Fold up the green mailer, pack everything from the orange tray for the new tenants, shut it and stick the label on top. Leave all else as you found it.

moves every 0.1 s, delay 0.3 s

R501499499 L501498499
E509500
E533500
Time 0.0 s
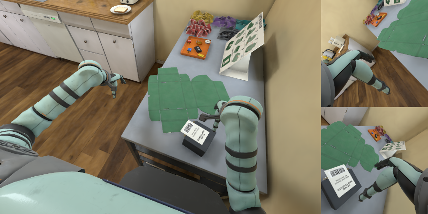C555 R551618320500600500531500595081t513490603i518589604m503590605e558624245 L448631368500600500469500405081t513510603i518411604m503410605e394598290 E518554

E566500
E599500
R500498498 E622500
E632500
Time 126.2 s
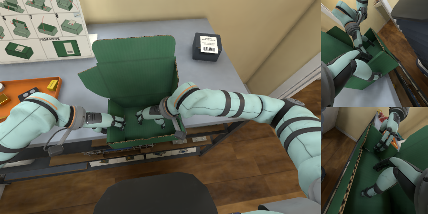C560 R494620302499600500403499524069t513498604i518579606m504581604e589589297 L462615293510599504405511471031t513473605i518431605m503429606e383596242 E492550

Lt506464478i499524492m500512497
Lt504475487i500516495m500508498
Lt501494498i500504500m500502500
Lt500501500i500498500m500498500
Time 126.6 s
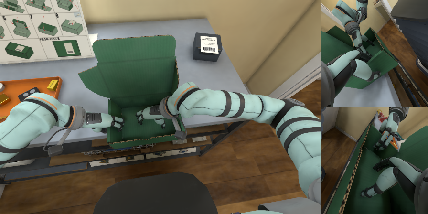C560 R494620302499600500403499524069t512498604i518578606m503580605e590589296 L462616293510599504405511471018t513468603i517439605m504437604e383596241 E492550

Lt500501500i500497500m500497500
Lt500501500i500497500m500497500
Lt500501499i500498500m500497500
Li500499500
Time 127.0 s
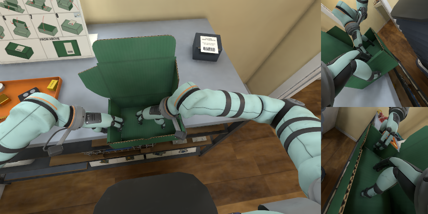C560 R494620302499600500403499524069t512498604i518578606m503580605e590589296 L462616293510599504405511471019t513470604i517439605m503437605e383595242 E492550

hold
hold
L501501500
L501502500t501499500
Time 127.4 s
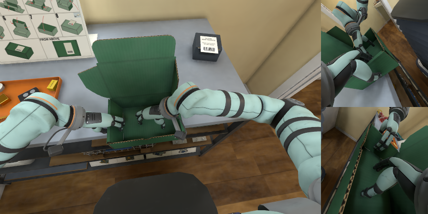C560 R494620302499600500403499524069t513498604i518578606m503580605e589589297 L462615293510599504405511471026t512473604i517435605m503433604e383596242 E492550

L501503501t501498500
L502503501
L502503500
L502502500t501496499i500502500m500501500
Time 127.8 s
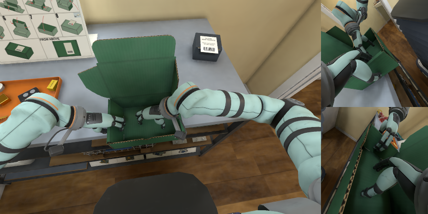C560 R494620302499600500403499524069t513498604i518578606m503580605e589589297 L462616293510599504405511471027t512473603i518434605m503432604e383596242 E492550

hold
hold
L501501500t501502500i500500501m500502500
Lt500504501m500504501
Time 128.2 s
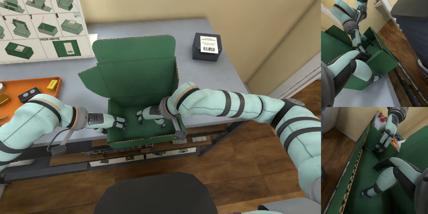C560 R494620302499600500403499524069t512498604i518578606m503580605e589589297 L463617294510599504405511471028t512474604i518434605m503432604e384597242 E492550

Lm500499501
Lt501487496i500510498m500503500
Lt503471488i500521494m500509497
Lt506461479i499528490m500515496
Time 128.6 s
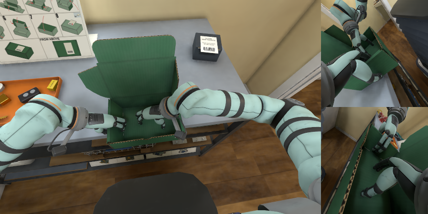C560 R494620302499600500403499524069t513498604i518578606m503580605e589589297 L463617294510599504405511471030t513476604i518434606m503434605e384597242 E492550

Li499523492m500511497
Lt506464479i499524491m500511497
Lt506464479i500521492
Lt506465479i501517493m501505499
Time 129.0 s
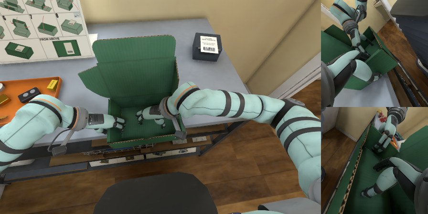C560 R494620302499600500403499524069t512498604i518578606m503580605e590589297 L463618294510599504405511471020t512472603i518441604m503439604e384597241 E492550

Rt501502501 L504498501t506465478i501514494m501506499
hold
hold
Rt501502500 L504497501
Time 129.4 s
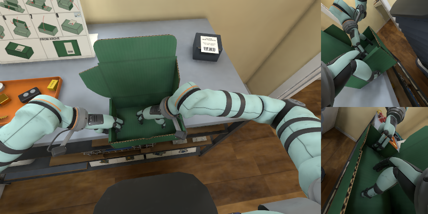C560 R494620302499600500403499524068t512497604i517577606m503579605e590589296 L462618294510599504405511471005t513467602i515452602m503448602e384597241 E492550

L503496501
L503495501
L503494501500500500500m500505497
L502493500
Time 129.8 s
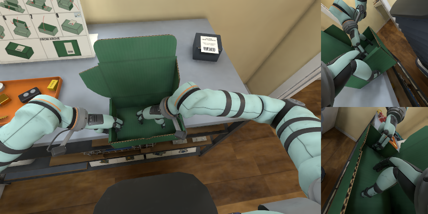C560 R494620302499600500403499524068t512497604i517577606m503579605e590589296 L462618293510599504405510471004t512467603i514451602m504448602e384597241 E492550

L502493500
hold
hold
L503493500
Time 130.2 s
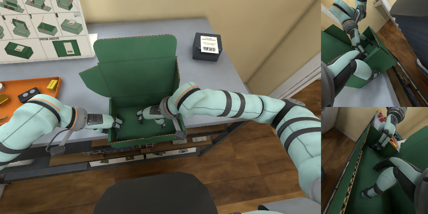C560 R494620302499600500403499524068t512497604i517577606m503579605e590589296 L462617293509600503405510471004t512466603i514450603m504448602e383596241 E492550

Lt506467478i503516492m500507496
L502493500
hold
Lt505472484i503514494m500505497
Lt502488495i502505498m500502499
Lt500501500i500499500m500499500
Lt500501500
Lt500501499i499498500m500498500
Lt500500499i499498500m500497500
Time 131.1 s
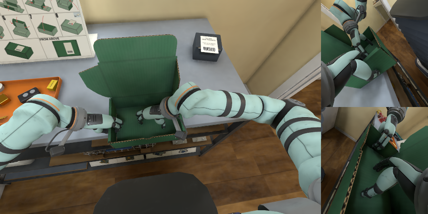C560 R494620302498600500403498524068t512497604i517577606m503579605e590589296 L462617293509600503405510471005t511466603i515450603m503448602e383596241 E492550

Lt501504500i499494501m500494501
Lt501512501i500491502m500492502
Lt502514501i501492501m500494502
Lt501509501i503496501m500498502
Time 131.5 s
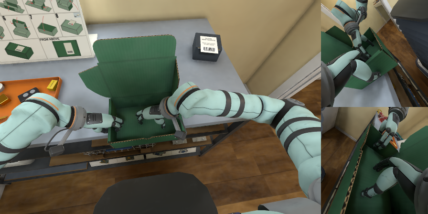C560 R494620302499600500403499524068t512498604i517578606m503580605e589589296 L462616293510599504405510471011t511470603i514448603m503446602e383596242 E492550

hold
Li503500501
L500497500t500499500
L500485500e498494507
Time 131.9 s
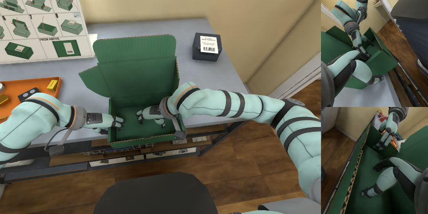C560 R494620302499600500403499524068t512498604i517578606m503580605e589589296 L462616293510599504405510471030t512482604i515440604m503438605e383596242 E492550

L500471500e495485514
L500465500e493477519
L498466501499502501500e492475520
L491478505498506505500e494476520
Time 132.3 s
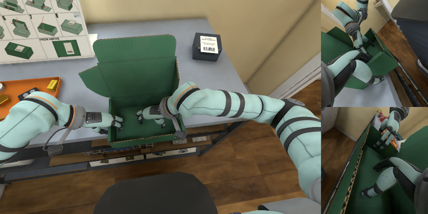C560 R494620302499600500403499524068t512498604i517578606m503580605e589589296 L462613293510599504405510471030t512482604i517440605m503439605e382594243 E492550

L484491509497509509500e496478517
L488498508498507507500
L496499503
L499499500
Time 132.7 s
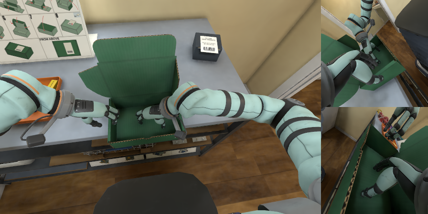C560 R494620302499600500403499524068t512498604i517578606m503580605e589589296 L460600294506600502403506475030t512482604i518440605m503439605e379584251 E492550

hold
hold
hold
hold
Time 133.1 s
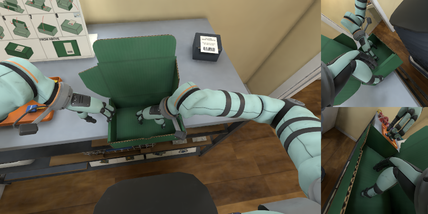C560 R494620302499600500403499524068t512498604i517578606m503580605e589589296 L457600296500600500402500481030t512482604i517440605m503439605e378580254 E492550

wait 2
L501501501
L502504502
L501508502
L500511500
L500512499
L499515499i500499500
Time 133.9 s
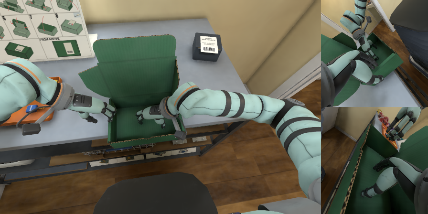C560 R494620302499600500403499524068t512498604i517578606m503580605e589589296 L457602297500600500402500480030t512482604i517440605m503439605e379581254 E492550

L498514499m501498503
hold
Lm501496506
Lm501495507
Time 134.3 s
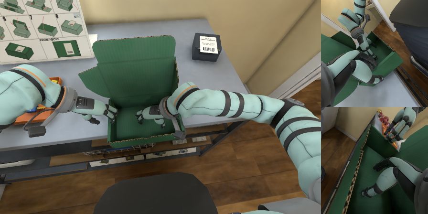C560 R494620302499600500403499524069t512499604i517579606m503581605e589589297 L458604297501600501402502480029t512482604i518439605m503442601e379584253 E492550

Lm501495508
Lm501494508
L497509499t500498500i500503499m500495506
L497498499t500496500i500506500m500499504
L495485499t500496500i500505500m500500503
L489479503500501496500t500496500i500504500m500503501
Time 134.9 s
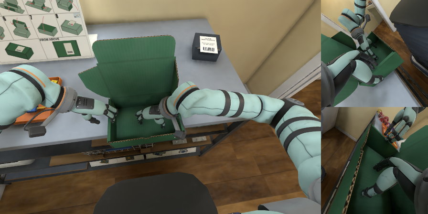C560 R494620302499600500403499524069t512499604i517579606m503581605e588589297 L458604297502600502402502480029t512482604i518439605m503442602e379584253 E492550

L482479507501502489500t500496500i500505500m500505500e493499484
L476484510501503485500i500505500m500505500e495508478
L472489512502503484500t500497500i500505500m500505500e497511477
L471491513502503483500t500497500i500505500m500505500e499513480
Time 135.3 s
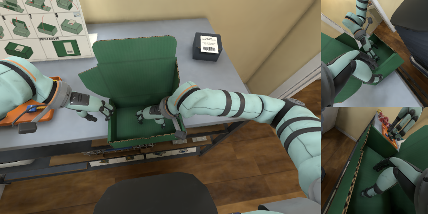C560 R494620302499600500403499524069t512498604i517578606m503580605e589589296 L456598297504600501402504481023t513478604i518444605m503442605e377580252 E492550

L472492513502503482500t500497500i500505500m500505500
L477494517503502482500t500496500i500505500m500505500
L483496521503502483500t500496500i500506500m500505500
L489498524502503483500t500496500i500506500m500505500
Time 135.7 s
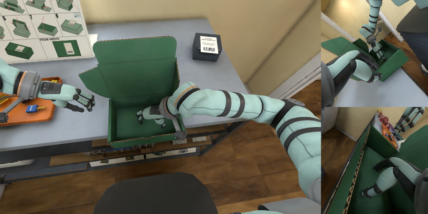C560 R494620302499600500403499524069t512498604i517578606m503580605e590589296 L445593302528596503405528486013t513474604i518450605m503448605e376584243 E492550

L496499528502503483500t500496500m500505500
L507499531502502486500t500496500m500504499
L518499531502502489500t500496500
L527498528501501494500t500496500m500502500
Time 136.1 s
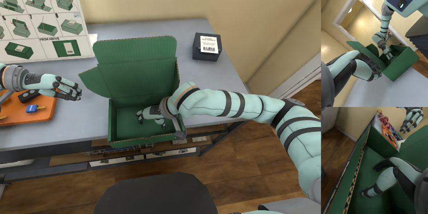C560 R494620302499600500403499524069t512498604i517578606m503580605e590589296 L438591311553585505416553491003t513470604i518456606m503454606e380590244 E492550

L531497522t500497500m500500501
L517497502500497500500t501489496i499508497m500503499
L500498481501496501500t503475487i498518491m501509495
L495498472501495500500t504472484i498520489m501510494
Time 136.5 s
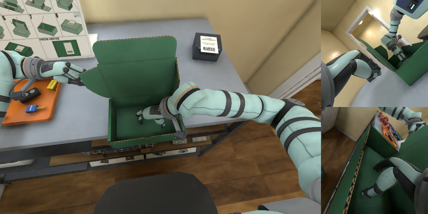C560 R494620302499600500403499524069t512498604i517578606m503580605e590589296 L445590324567574504426567495000t513467605i518457606m503458605e389594256 E492550

L499499471500494499500t503480490i498515492m500507496
L505500474500490499500t502490495i499508496m499503498
L511500477500486498500t502500500i500501500m500500501
L517499480500484497500t501502500i500498501m500499501
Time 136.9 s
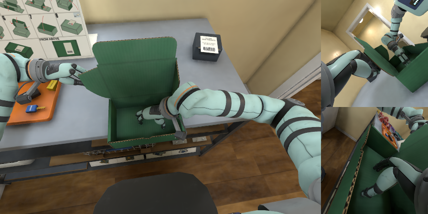C560 R494620302499600500403499524069t512498604i517578606m503580605e590589296 L448589320566574508426567492000t512462603i518459605m505460604e388597251 E492550

L521499484501483497500t501501500i501499501e513520470
L524498491501483497500
L526497498501483497500
L526497505501483498500
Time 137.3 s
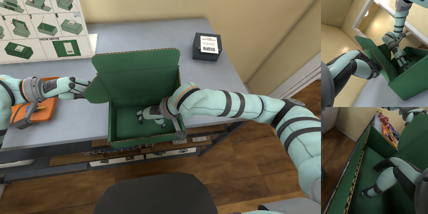C560 R494620302499600500403499524069t512498604i517578606m503580605e590589296 L452590310565573522431568477000t511464603i518460605m503459605e388604235 E492550

L524497510501483498500
L521498514502483498500
L518500518502483498500
L515502521501483498500
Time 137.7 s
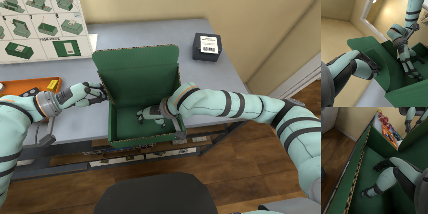C560 R494620302499600500403499524069t512498604i517577606m503580605e590589296 L461589309560571538440571463000t511465603i519459605m503461604e395611229 E492550

L511502521501483499500
L506501513501489500500
hold
L501501502i499501500
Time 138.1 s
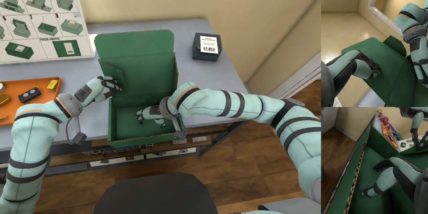C560 R494620302499600500403499524069t512498604i517578606m503580605e589589297 L469589317549567555456574449000t511465603i519459605m503460604e411620230 E492550

hold
hold
hold
hold
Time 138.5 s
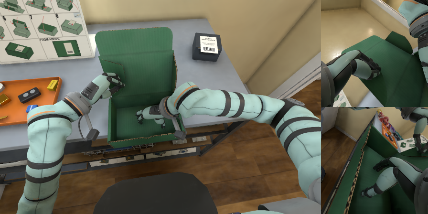C560 R494620302499600500403499524069t512498604i517578606m503580605e589589297 L470589320543567561461575446000t511465603i519459605m503461604e418623231 E492550

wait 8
L497499493499507501500m500499501e483494500
L493498485498514501500e463487499
L490498482498516501500
L487498483498516501500
L485499486498517501500
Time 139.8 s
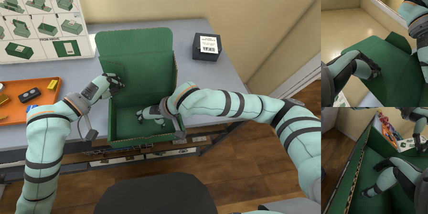C560 R494620302499600500403499524069t512498604i517578606m503581605e589589297 L470589319545567559458574447000t511465603i518459605m503460605e415622230 E492550

L483501489499517502500m501500499
L480502491499516502500
L477501491499514501500
L475500487499508500500
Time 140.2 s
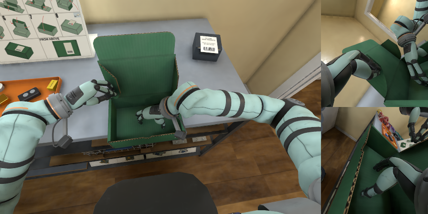C560 R494620302499600500403499524069t512498604i517578606m503580605e589589297 L465588311557569545446572457000t511465603i518459605m503459605e396612229 E492550

L475499484499503500500
L485499489
L495499496
hold
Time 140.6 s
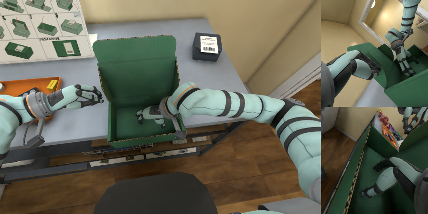C560 R494620302499600500403499524069t512498604i517578606m503580605e589589296 L456589305562571533437571467000t511465603i518459605m504459605e387604225 E492550

L500500501
R501508499 Lt500499499
R501502501500503500500 Lt500503500i501496501m500496501
R501495502501507501500 Lt500512501i501487502m500489501
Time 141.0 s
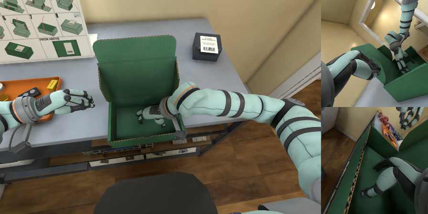C560 R494620302499600500403499524069t512498604i517578606m503580605e589589296 L452589302563571533437571468000t511465603i518459605m504459605e385603221 E492550

R501493504503512504500 Lt500517501i501481502m500485501
R501494505504515507500t500499500i500501500 L501496499500499500500t500515501i501481501m500485500
R501496505505516507500t500499500 L499486503497493502500t501509500i499487499m500489500e493492505
R501497506505516507500 L496476509494487503500i499494498
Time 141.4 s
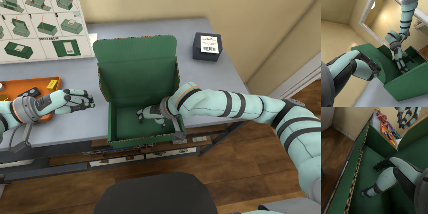C560 R494619302498600501404498529069t513498604i517579606m504580605e590589295 L452589302563571532437571468000t511468603i519458606m504455605e386603220 E492550

R500497506504516507500 L495471512493485503500
R500497507504517507500 L496471512493485504500
R500497507505516507500 L496471511493485504500t501499501i499500500
R500498509505514506500 L496471511493484503500e485466522
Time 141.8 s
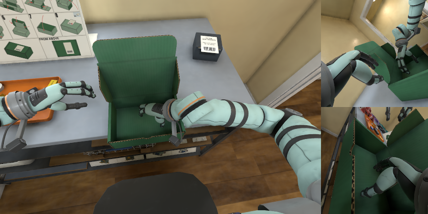C560 R494618305489599509415486550070t513498604i517580606m504580605e591595290 L450584305557574535439567458030t512482604i519439606m504440606e382598222 E492550

R499498519503509504500 L498471512493484503500e490465527
R497499528 L500472515493484504500e492463531
R496499532 L502474518493484504500e497462535
R496499533 L506476520492484503500e502464540
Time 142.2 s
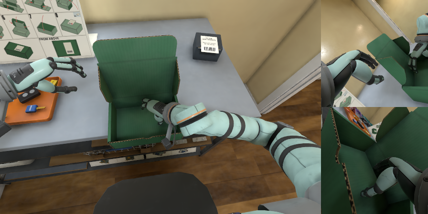C560 R494617309482597518431475568070t513498604i517580606m504580605e589603283 L448571310544581538448558437031t512482605i518439606m504439606e372582231 E492550

R497499533m500501500 L511477524492484503500e510466548
R497499532 L514479527493484503500
R496499532 L517480529493484503500
R496499532 L519481530493484504500
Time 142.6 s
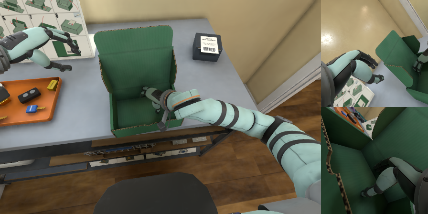C560 R492617323482596519433473569070t513498604i517580606m504580605e587599289 L448561318530588537462546420030t513482605i517439606m504439606e371565247 E492550

R497499532 L520482530493485504500
R497499529500499500500 L520483531493485504500
R498499513499493497500 L522487533493485504500
R500499497498487495500m499501500 L524491535492485504500
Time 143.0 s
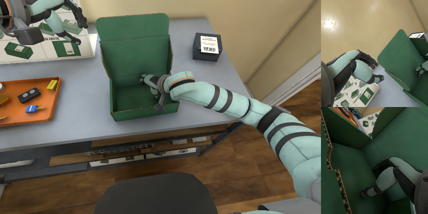C560 R490617338482596519433474569070t513498604i517580606m504580605e584595294 L454552332516593533482535408030t513482605i517439606m504439606e380551269 E492550

R502499490497484494500 L526496537492484504500
R502499489496484494500 L526499535494486504500
R501499489495484494500 L518501521497492502500
R500499489495484493500 L507501506499497501500
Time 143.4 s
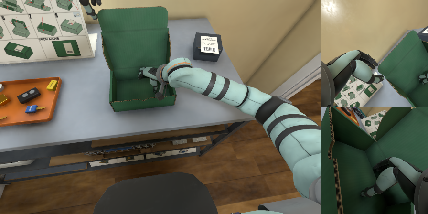C560 R489618344484598515425478562070t513498604i517580606m504581605e583589299 L462547347504597523503523403030t513482605i517439606m504439606e398538285 E492550

R499499488496484493500m501500500
R499499489496484493500
R500502491496486494500 L500500498
R500506493497490495500
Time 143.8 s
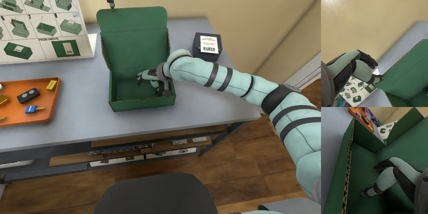C560 R489618340491599506410490543070t513498604i517580606m503581605e582581303 L469546357496598517516518403030t513482605i517439606m504439606e411533292 E492550

R501509496
R500509498
R500509498
R500509498499499499500i501501500
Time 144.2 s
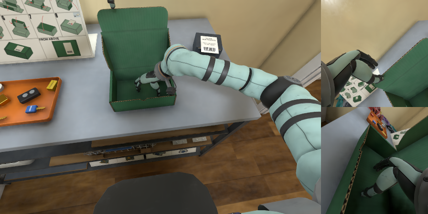C560 R490620336500600500403500524070t513498604i517580606m504581605e581577306 L469547357497598518516518403030t513482605i517439606m504439606e412533292 E492550

hold
Rm501500501
Rt500502501 L500501500t500496500i500504500m500504500
R501509498m501500502 L500508499t500494500i500507500m500506500
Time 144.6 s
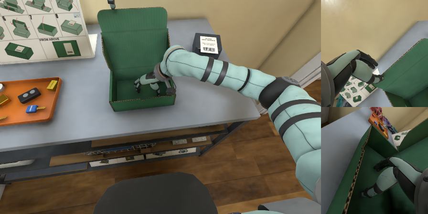C560 R489620337499600500403499523071t512497604i517580606m503581604e580578306 L469547357497598518516518403030t513482605i517439606m504439606e412534293 E492550

Ri501501499 L499517498t500494500
L499520498500501500500t500494500i500507500m500506500
Rt501502500m502500502 L500519498t500494500i500507500m500506500
Rm502501502 L500511499t500494500i500507500m500506500
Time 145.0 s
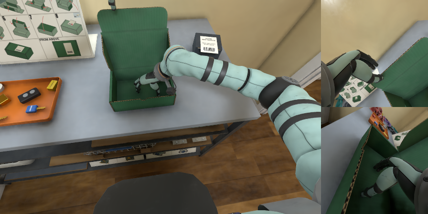C560 R489620337499600500403499522071t512497605i517581606m503580604e580578306 L469549357497598517516518403024t513479605i517442606m504442606e412535293 E492550

Ri500500501 Lt500494499i500507499m500506499
Rt501503500m502501502 Lt500494499i500507499m500506499
R501509498499500498500 Lt500494500i500506500m500506500
Li500503500m500505500
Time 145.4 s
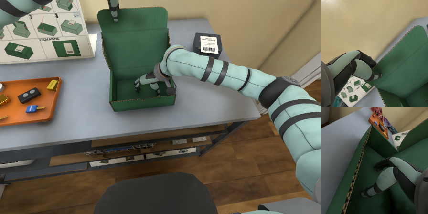C560 R489620337499600501403499522071t513497604i518581605m503580605e580578306 L469557356497598518515518403010t513472605i517450606m504449606e410539293 E492550

Rm502501502 L499499499501500500500t500499500m500501500
L500501495507500501500t502484493i499512495m500504497e496509499
Rt501503501 L500502490514500502500t504469482i498521488m500509494
L500503488517500502500t506461472i498527482m501513491
